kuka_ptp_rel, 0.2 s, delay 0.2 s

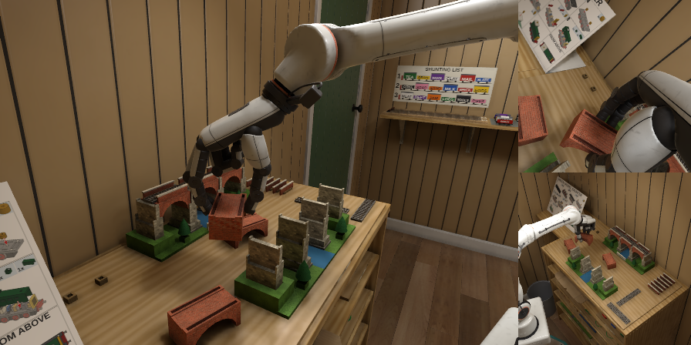R joints -33 2 100 1 48 -36, 528 371 179, 3 0 -100, 65 76 2, 51, tips 22 30 176, 33 102 178, 9 102 178, -14 59 80, -31 59 73. Torso joints 423. Base. Camera 72 667 417, 74 -59 -32, -62 -79 2

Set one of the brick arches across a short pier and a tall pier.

PTP_REL {A1 -2.28, A2 -4.92, A3 4.93, A4 -12.38, A5 1.98, A6 18.09}
GRIP(36.5)
